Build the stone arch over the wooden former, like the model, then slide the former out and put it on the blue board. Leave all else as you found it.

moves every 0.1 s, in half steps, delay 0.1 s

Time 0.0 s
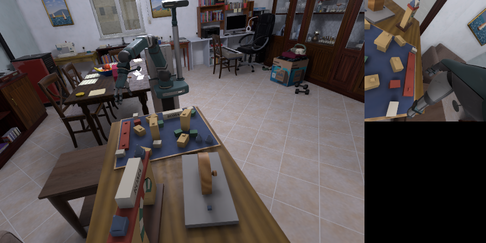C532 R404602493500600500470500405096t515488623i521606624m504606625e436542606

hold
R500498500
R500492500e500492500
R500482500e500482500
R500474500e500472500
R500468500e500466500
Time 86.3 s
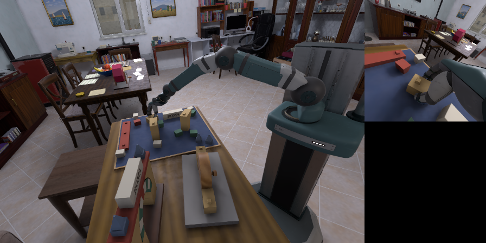C532 R438638491473594478438500578035t515520624i521570625m504571625e542547448

R500496500t501521495i500487497m500492498
R500484502
R502468500
R504450496
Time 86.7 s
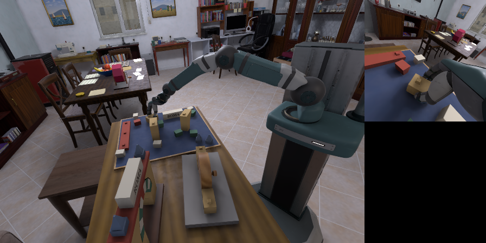C532 R438635491473594478438500578034t515521624i521570626m504571625e543545447

R509436491
R524428475500498500500
R538426460500496500500
R551430447500496500500
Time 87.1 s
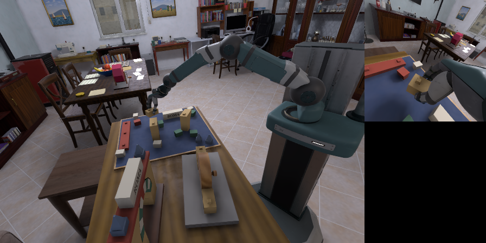C532 R441622487473594478437500578034t515521624i521570626m504571625e546537445

R560438439500496500500
R566442438500496498500
R568444438500494498500
R568446438500494498500
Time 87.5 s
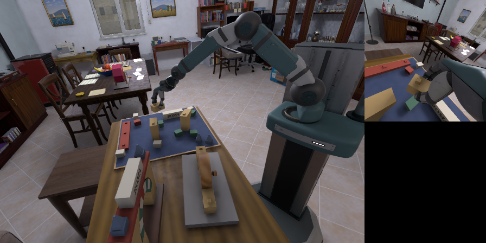C532 R454609475473594477435499576034t515521624i521570626m504571625e558518437

R568446438
R564448442498496498500
R561452448500496498500
R555456453500496498500
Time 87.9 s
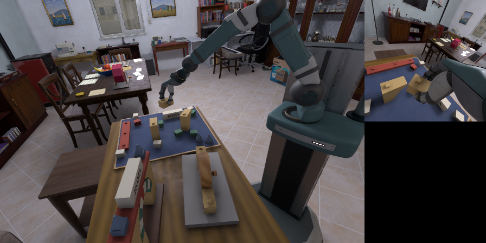C532 R471596462474594476432499573034t515521624i521570626m504571625e576502427

R551460459500496498500
R544466465
R536472470500498500500
R528478476500498500500
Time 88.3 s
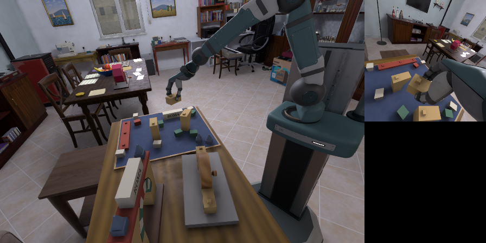C532 R480589454474594476430499571034t515521624i521570626m504571625e588497422

R523482481
R513488489
hold
R498500500500500498500
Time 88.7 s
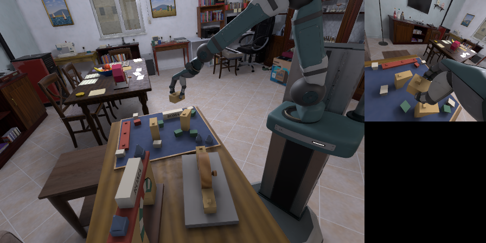C532 R484587452474593475430499571034t515521624i521570626m504571625e592495420

hold
hold
R502498498500500500500
B500500506
B500500515
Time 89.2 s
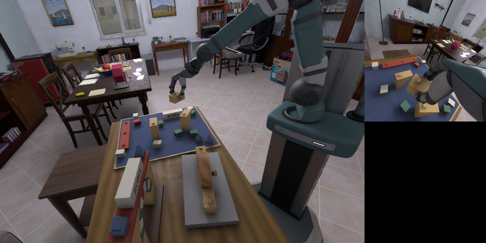C532 R484587451475594475429500571034t515521624i521570626m504571625e592496420

B500500527
B500500538
B500500548
R498500498 B501500556
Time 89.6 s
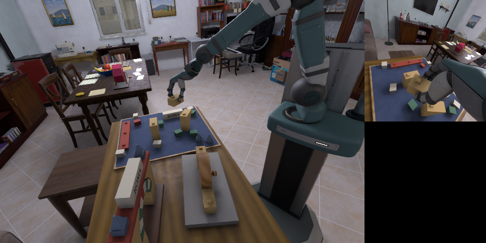C532 R482587441477594473424500565034t515521624i521570626m504571625e592496418

B501500563
B500500569
R502498501 B500500574
B500500577
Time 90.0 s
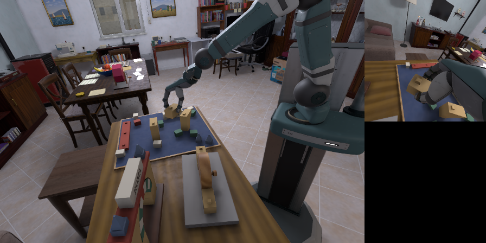C532 R480587414482594470414500550034t515521624i521570626m504571625e593496411

R501498498 B501500579
B501500579
B501500577
B500500573
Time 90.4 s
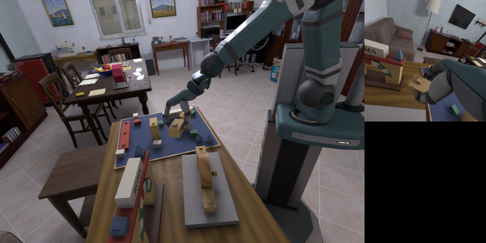C532 R488587375491594466403500526034t515521624i521570626m504571625e597496402

Rt503520495m500491497 B500500570
B500500563
B501500555
B501500546
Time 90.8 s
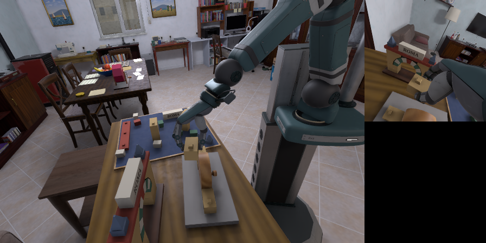C532 R498587351497594465400500508034t516521624i521570626m504570625e601496399

R500500500 B500500538
B500500527
R500498503 B500500516
R498498501
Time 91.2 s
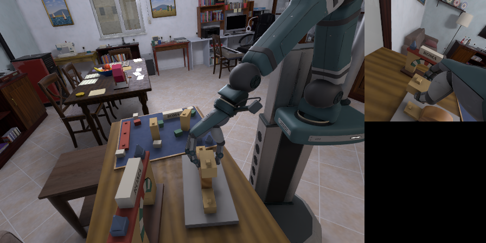C532 R507587337502594465400500496034t516521624i521570626m504570625e604496396

hold
hold
Rt501521495
hold
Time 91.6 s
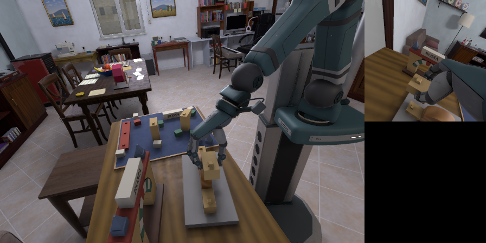C532 R508587336502594465400500495034t516521624i521570626m504570625e604496396

hold
R500518503
R499538506
R499556506
R501566507501500502500
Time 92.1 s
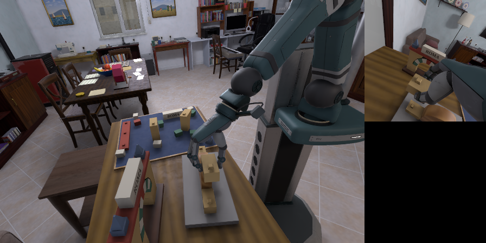C532 R508592337502594465400500495034t516521624i521570626m504570625e600497394

R500574510
R500576510
R499570508t500520495
R499562508503500500500
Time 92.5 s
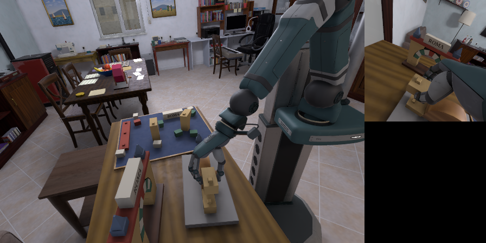C532 R508609338501594466400499495034t516521624i521570626m504570625e592500390

R499552511
R500544513
R500534513501500502500
R500526513
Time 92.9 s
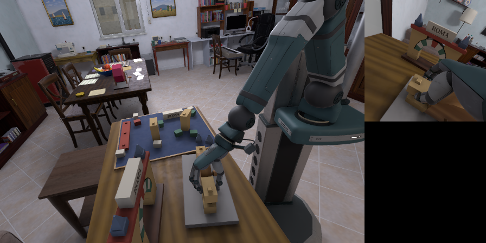C532 R508619340501594467400499495034t515521624i521570625m504570625e587503388

R499512508
R501504504
R501498502500500500500
R500498500
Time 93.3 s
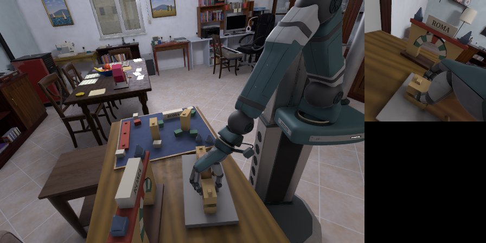C532 R508623342500595468400499495034t515521624i521570625m504570625e585504387

hold
hold
R500504500
R500512500499502498500
R500514500
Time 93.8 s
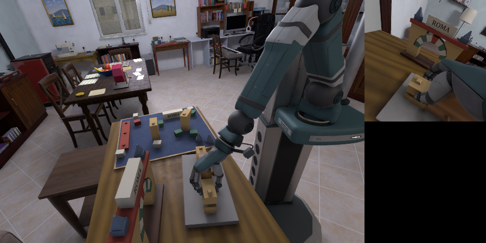C532 R508623342500595467400499495034t515521624i521570625m504570625e584505387

R500514500
R500512500
R500508500
hold
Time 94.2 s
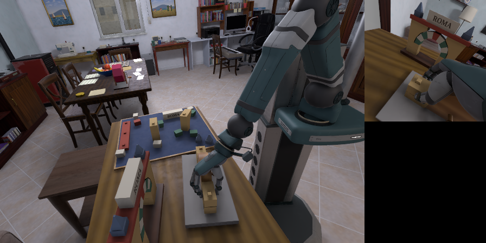C532 R508626342501594467400499496034t515521624i521570625m504570625e582506386

R501500502
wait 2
R500502500t501510498i499494499m500496499
Rt500499500i500499500m500499500
Rt500498500i500502500m500502500
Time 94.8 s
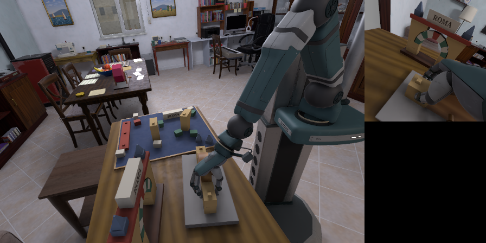C532 R508627342501594467400499496035t515520624i521570626m504570625e582506386

Rt500496500i500504500m500504500
Rt500491500i500512500m500512500
Rt500491500i500512500m500511500
Rt500495500i500508500
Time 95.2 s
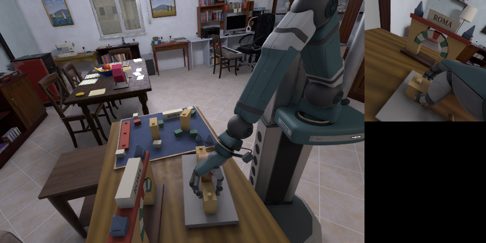C532 R508627342501594467400499496044t515516624i521575626m504575626e582507386

Rt500499500m500502500
Rt500501500
Ri500499500
R500490500
R500476500
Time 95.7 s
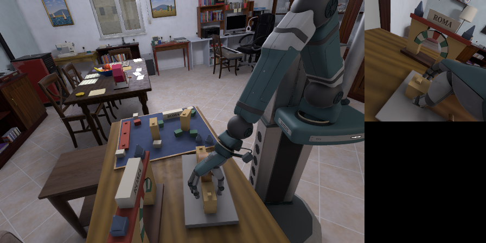C532 R508627342501594467400499496056t515511624i521583626m504582626e582506386

R498458501
R500444503501498502500
R497436505507492505500
R492436512513484510500
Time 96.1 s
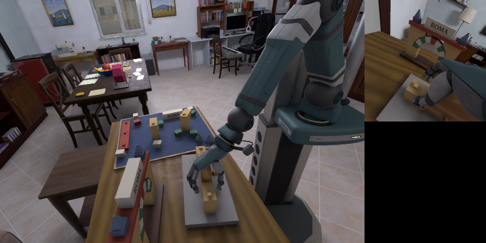C532 R507619342500595467400499496056t515511624i521582626m504582626e587503389

R490440516518478513500
R489446519521476514500
R488450520521476514500
R487454518520478515500
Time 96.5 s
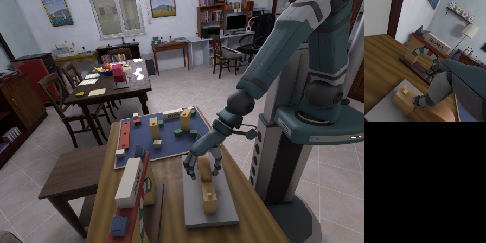C532 R505604347495598481403490478056t515511624i521582626m504582626e596498394

R487456518520478515500
R488458517520480515500
R490462516517482512500
R490468516516484510500
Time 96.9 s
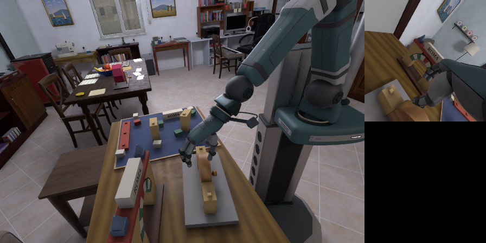C532 R502596350486599493408485463056t515511624i521582626m504582626e600496396

R490472513515486509500
R492474512513488507500
R493478511511490507500
R493484508508492507500
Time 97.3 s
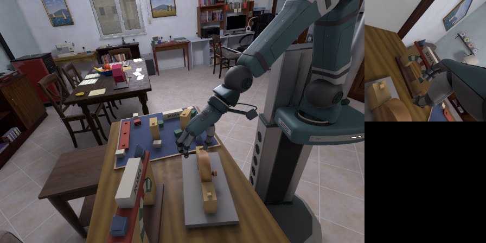C532 R500589354479598503415483451056t515511624i521582626m504582626e603495398

R497488505505496503500
R500494503503498500500
hold
hold
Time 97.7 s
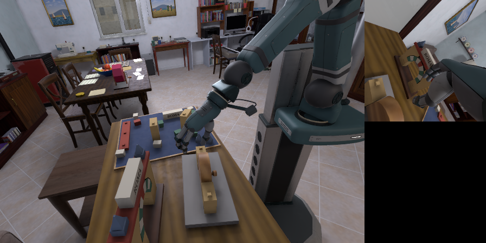C532 R499587355477597506417483447056t515511624i521582626m504582626e604495398

hold
B498500501
B493500503
R498500501 B488500506
B484500508
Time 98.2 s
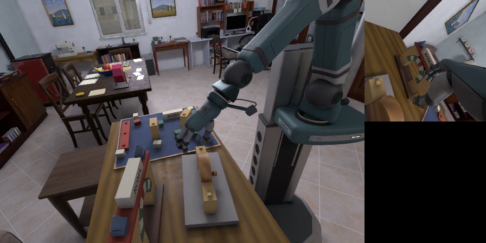C532 R500587356477597506417484447056t515511624i521582626m504582626e604495401

B480500509
B475500511
B470500514
B466499516
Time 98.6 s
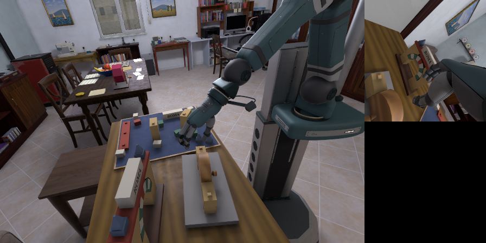C532 R501587362477597505418484445056t515511624i521582626m504582626e605495411

B462499518
B458499518
B454499519
R500500500 B450499522
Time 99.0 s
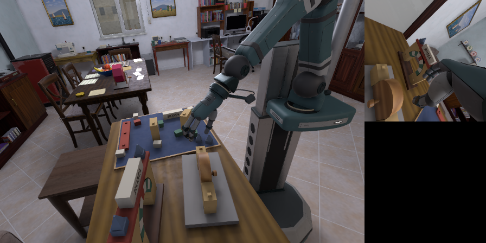C532 R505587372477597504422484440056t515511624i521582626m504582626e605495428

B447499524
B443499525
B440499527
B438498528
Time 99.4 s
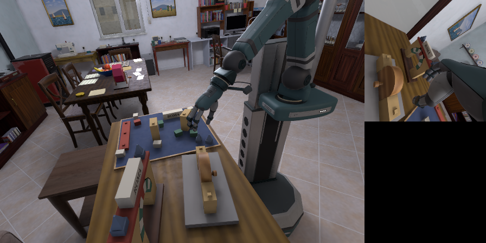C532 R508587385477597502426484435056t515511624i521582626m504582626e605495445

R502500499 B436498530
B433498529
B431498530
B430498531
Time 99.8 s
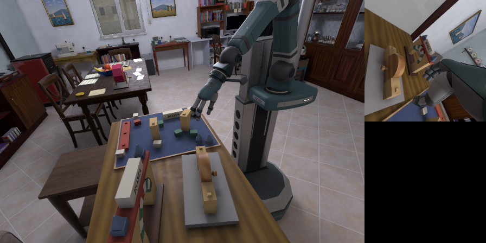C532 R511587403476597500432483429056t515511624i521582626m504582626e602495471

B428498532
B426498533
B426497533
B426497534
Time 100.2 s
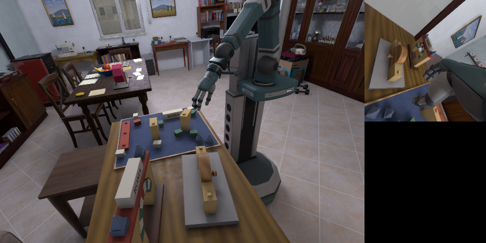C532 R512587424477597498439483422056t515511624i521582626m504582626e596495500

B425497532
B425498532
B425498532
B426497533
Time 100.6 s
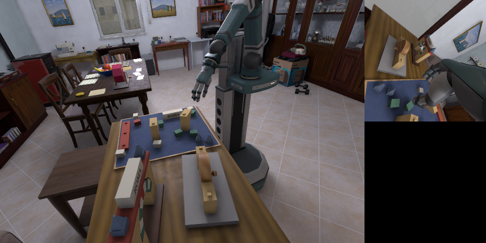C532 R511587448477597495448483416056t515511624i521582626m504582626e585495536

B427497533
B428498531
B430498530
B432498531
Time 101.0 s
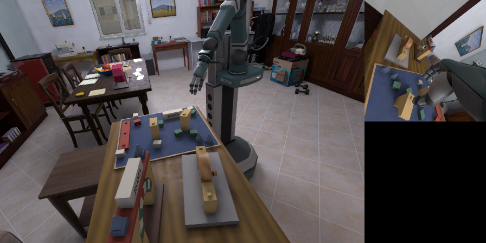C532 R509587465478597493456483412056t515511624i521582626m504582626e576495557

B434498530
B436498528
B439498527
B441498525
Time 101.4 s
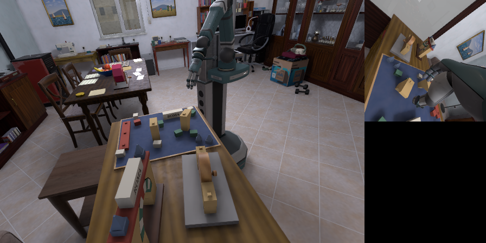C532 R505587483478597491465483408056t515511624i521582626m504582626e563495581

B445498524
B448498522
B452499520
B455499518
